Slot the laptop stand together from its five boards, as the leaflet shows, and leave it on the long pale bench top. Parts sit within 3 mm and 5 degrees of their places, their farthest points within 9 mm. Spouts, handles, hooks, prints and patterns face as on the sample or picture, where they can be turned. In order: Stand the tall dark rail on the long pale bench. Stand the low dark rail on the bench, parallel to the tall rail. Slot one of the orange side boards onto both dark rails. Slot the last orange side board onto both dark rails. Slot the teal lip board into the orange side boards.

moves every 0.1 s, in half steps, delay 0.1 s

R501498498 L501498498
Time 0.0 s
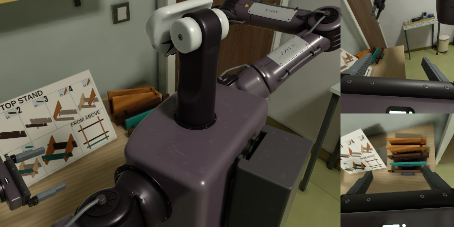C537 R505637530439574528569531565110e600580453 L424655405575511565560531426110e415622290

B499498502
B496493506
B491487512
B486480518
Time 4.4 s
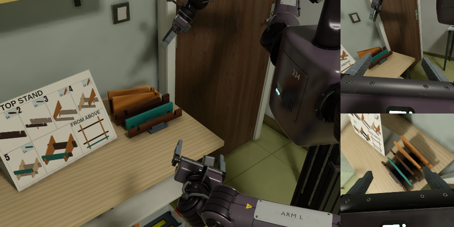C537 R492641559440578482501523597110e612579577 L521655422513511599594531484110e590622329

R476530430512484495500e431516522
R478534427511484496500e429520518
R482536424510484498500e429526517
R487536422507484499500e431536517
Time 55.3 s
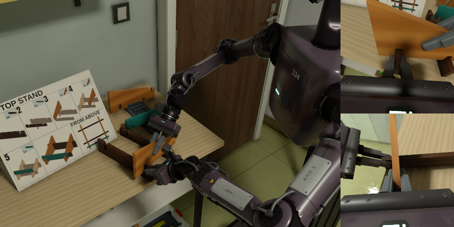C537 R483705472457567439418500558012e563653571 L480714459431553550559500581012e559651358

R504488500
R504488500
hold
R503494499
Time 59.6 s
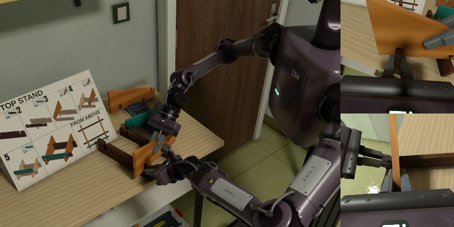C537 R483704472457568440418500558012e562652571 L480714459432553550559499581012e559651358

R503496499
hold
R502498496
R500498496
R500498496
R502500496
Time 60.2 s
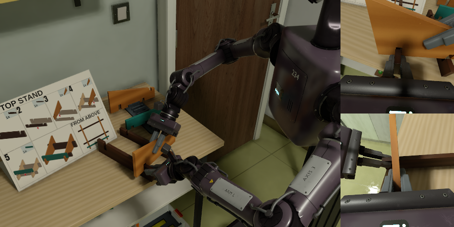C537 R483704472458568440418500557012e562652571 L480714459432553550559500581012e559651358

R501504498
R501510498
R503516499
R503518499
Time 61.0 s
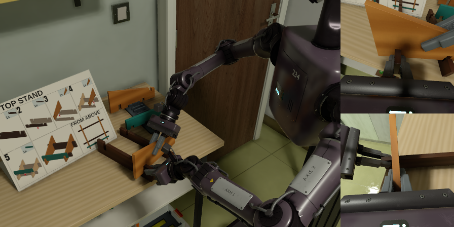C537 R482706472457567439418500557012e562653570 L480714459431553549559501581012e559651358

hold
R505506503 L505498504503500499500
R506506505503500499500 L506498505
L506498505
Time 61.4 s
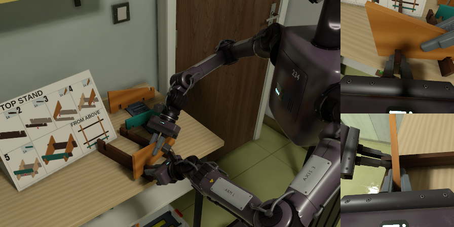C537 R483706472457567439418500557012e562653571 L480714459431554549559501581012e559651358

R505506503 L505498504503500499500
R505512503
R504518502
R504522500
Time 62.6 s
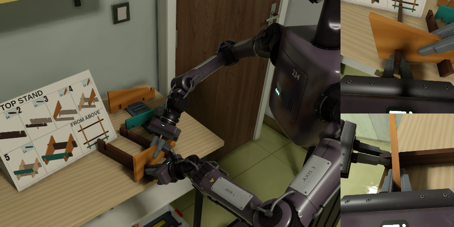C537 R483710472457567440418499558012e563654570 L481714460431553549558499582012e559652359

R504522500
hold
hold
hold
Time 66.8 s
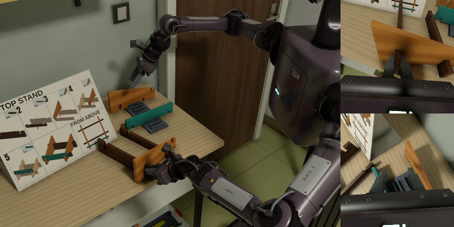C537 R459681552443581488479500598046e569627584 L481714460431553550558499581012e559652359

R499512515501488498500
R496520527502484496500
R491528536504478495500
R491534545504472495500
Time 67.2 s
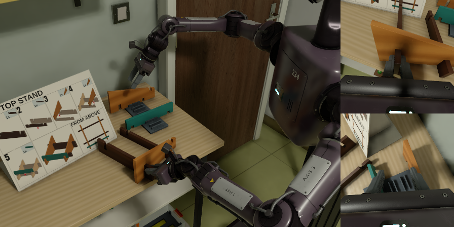C537 R457685557446583483469500595057e568628583 L481714460431553550558499581012e559652359

R491540549503468495500
R490544548504470493500
R490546542504472493500
R491548527502480496500
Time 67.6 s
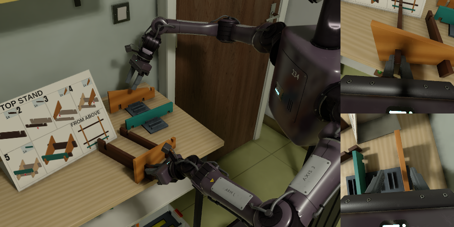C537 R455694568456586473448500586057e561632579 L481714460431553550558499581012e560652358

R494546513503488499500
R496540503503494499500
R496534498500498500478
R497532496
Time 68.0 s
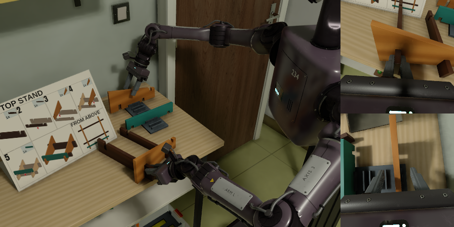C537 R453704571460587470441500581057e553635574 L481714460431553550558499581012e560652358

R498530495
R500520496
R502510496
hold
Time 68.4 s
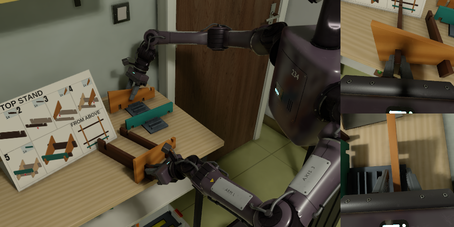C537 R452710570460586470441500581034e551638571 L481714460431553550558499581012e560652358

hold
R503498499502500501466
hold
hold
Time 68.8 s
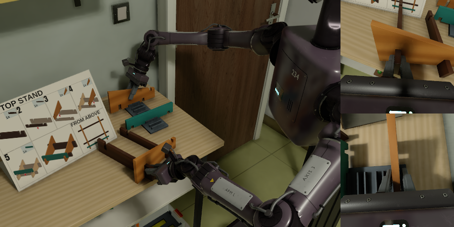C537 R452711570459586471441500581014e551638571 L481714460431553550558499581012e560652358

hold
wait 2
R504480497
R504464495
R505446489
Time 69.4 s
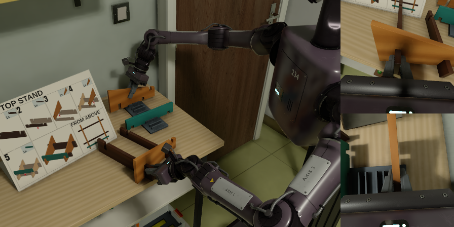C537 R452708570459586471441499581012e551638572 L481714460431553550558499581012e560652358

R511434474501496498500
R520432450501490498500
R527436426503486499500
R534446412503484499500
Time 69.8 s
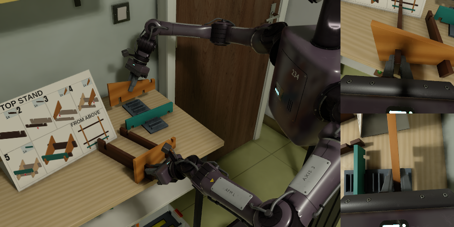C537 R454695562461587470437499578012e554634575 L481714460431553550558499581012e560652358

R537456407500482500500
R532460402498482504500
R524464401496484503500
R511476396496486503500
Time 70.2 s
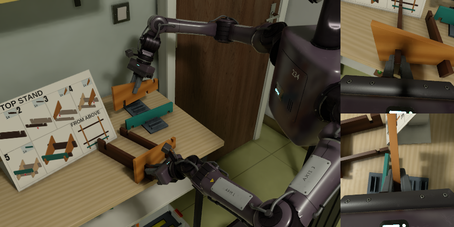C537 R461686542464587466428498569012e558632578 L481714460431553550558499581012e559652359

R494490394497486501500e460512472
R479512403498488499500
R467526413498490499500
R469532427500492500500
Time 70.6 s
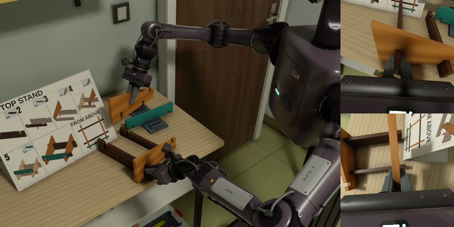C537 R458686520468586461421499562012e550635572 L481714460431553550558499581012e559652359

R474526445500494500500
R483518463500494500500
R491510478 L503502499
R497502487
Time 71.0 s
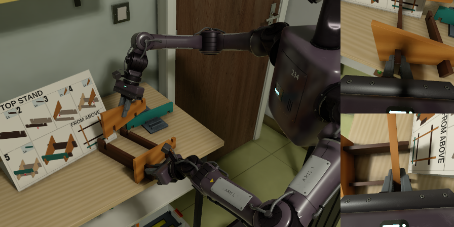C537 R452692509471586459418500558012e542639563 L481714460432553550558498581012e559652359

R501500494500500500500
hold
hold
hold
R495498488
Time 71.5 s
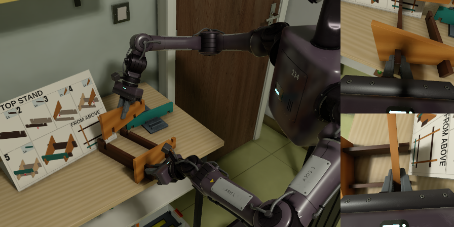C537 R452692508471586459418500558012e541639562 L481714460431553550558498581012e560652359

R486500478
R478502467
R476504464
R485512472500502500500
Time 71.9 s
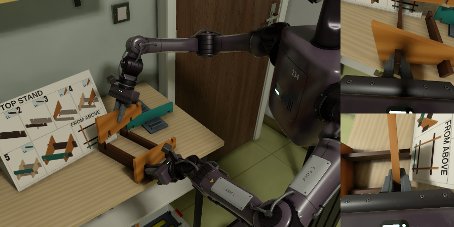C537 R447693503471586459418500557012e537639558 L481714460431553550558499581012e559652359

R494518486
R500522496
R503520499
R503520499
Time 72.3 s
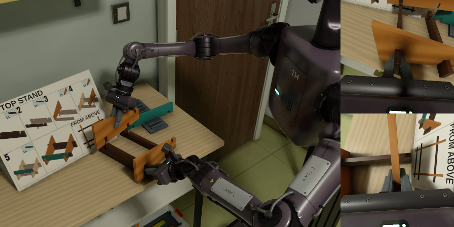C537 R445698500471587459419500558012e535640554 L481714460431553550558498581012e559652359

R503520499
R504526500
R504526500
R504518500
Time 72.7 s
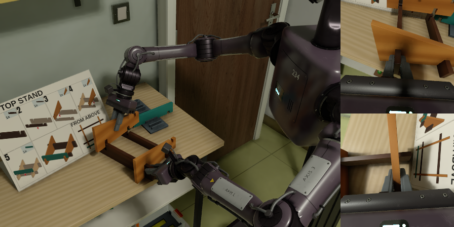C537 R445702500470586458419500558012e536642555 L481714460431553550558499582012e559652359

hold
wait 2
R504512500504500497500
R506518501506500496500
R506522501
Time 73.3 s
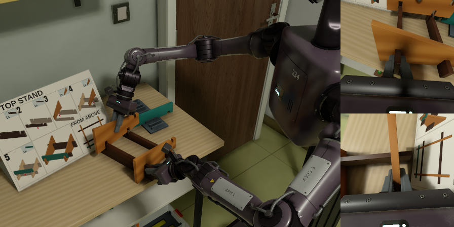C537 R445703500470586458419500558012e536643554 L481714460431553550558499582012e559652359

R505524503
R505522503
R504518500
hold
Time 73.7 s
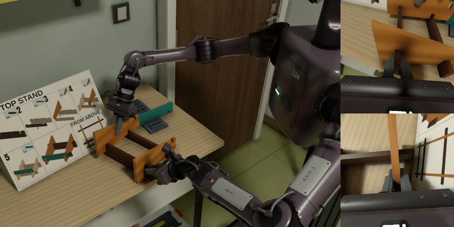C537 R445706500471587459418500558012e535643553 L481714460431553550558499582012e559652359

R504518500
hold
hold
R505512498
R505506498
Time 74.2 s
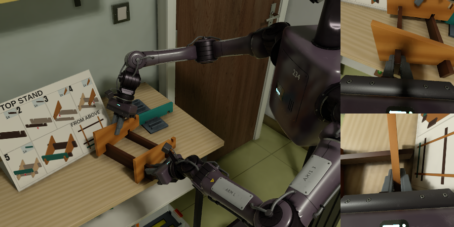C537 R445706500470586459418500558012e536643553 L481714460431553550558499582012e559652359

R504504495
hold
R504508495501500498500
R504510497
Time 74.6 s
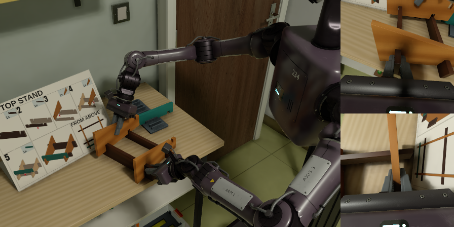C537 R445706500471587460419500558012e535643553 L481714460431553550558499582012e559652359

R504512497
R504514497
hold
hold
R504518497
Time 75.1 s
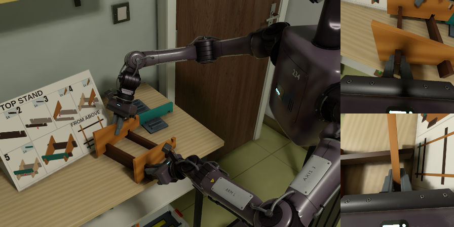C537 R445706500470586459419500558012e536643553 L481714460431553549558499582012e559652359

R504514497
R505510498 L501502498501502498500
hold
hold
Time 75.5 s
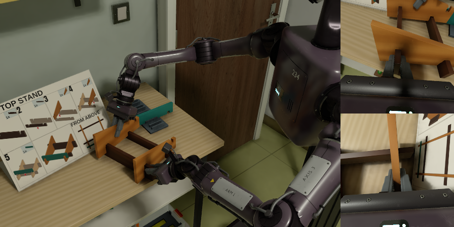C537 R445708500471587460419500558012e535644553 L481714460431553549558499582012e559652359

R504510497
R504516497
R504516497
R505516498
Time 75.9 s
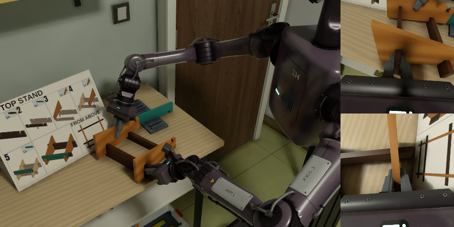C537 R445710500471587460419500558012e535644552 L481714460431553550558499582012e559652359

hold
hold
hold
R503504499
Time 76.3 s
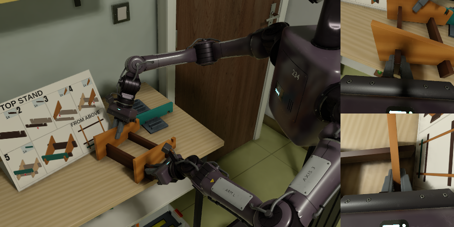C537 R446711500471586459419500558012e536645553 L481714460431553550558499582012e559652359

hold
hold
R504510497
R504516497
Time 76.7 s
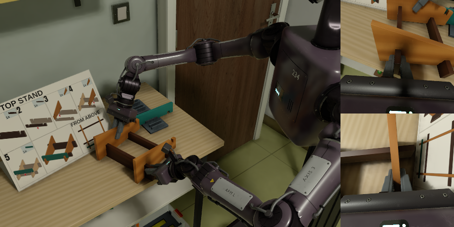C537 R445711500471587459419500558012e536645552 L481714460431553550558499582012e559652359

R504520500
R503520499
R504516500
hold
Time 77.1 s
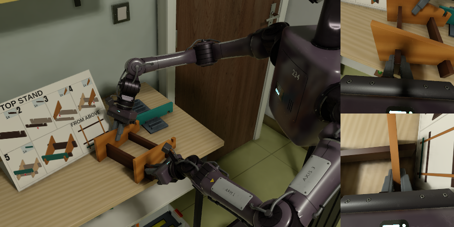C537 R445713500471586459419500558012e536645552 L481714460431553550558499582012e559652359

hold
R504516500
R504520500
hold
hold
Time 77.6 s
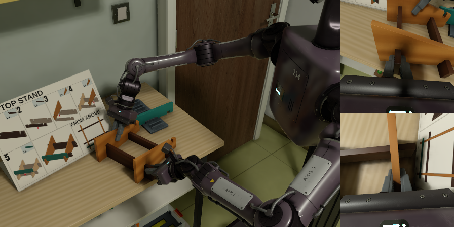C537 R445713500471586459419500558012e536645552 L481714460431553550558499582012e559652359

R503510499 L503502499
R503500499500500500500
R502498501 L503502499500502500500
R504498502
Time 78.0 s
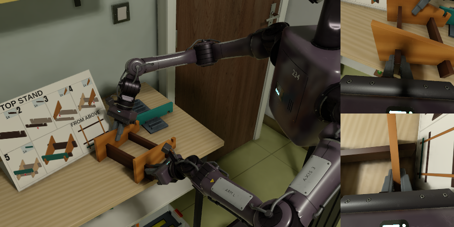C537 R445713500471586459419500558012e536645552 L481714460431553550558499582012e559652359

hold
hold
hold
R503498499500498500524 L503502499500500500524
hold
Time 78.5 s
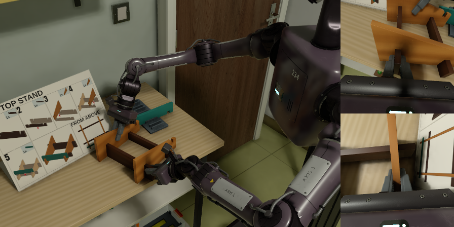C537 R445713500471586459419500558012e536645552 L481714460431553550558499581012e559652359

hold
hold
hold
hold
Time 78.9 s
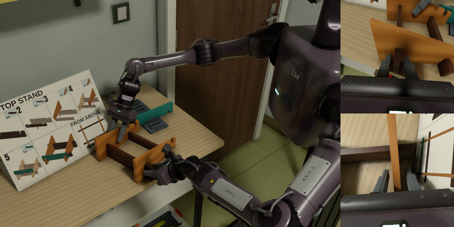C537 R445713500471586459418500557036e536645552 L481715460432553550558499581034e559652359

R503490499 L501490498
R503474499 L501480498
R504452500499502502500 L503464499
R509434504495506506500 L504448497
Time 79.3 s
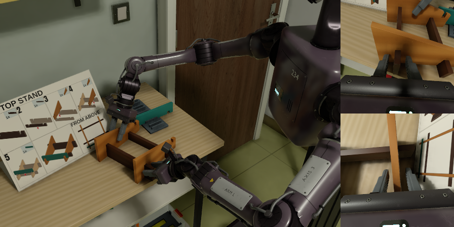C537 R445711500471586459418500557036e536644553 L481713460432553550558499581036e559651358

R515428514490512511500 L512442488496498498500
R525434526485518517500 L533448474491496491500
R540448537480520522509 L541462462490496488500
R558464549480522522500 L540482455491498487500
